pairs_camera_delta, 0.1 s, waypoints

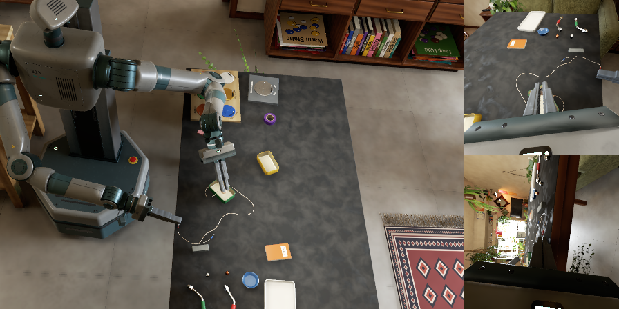R -205 249 1893, 92 35 18, -34 49 80, 1. L -29 127 1927, 19 95 26, -91 27 -31, 7. Camera 1734, 11 -56 -82

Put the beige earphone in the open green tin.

R: position x=-1 y=+1 z=+0 rotation rx=-0.6 ry=-0.2 rz=+0.0 grip=-1 | L: position x=+4 y=+0 z=+6 rotation rx=+0.0 ry=+0.0 rz=-0.2 grip=-1
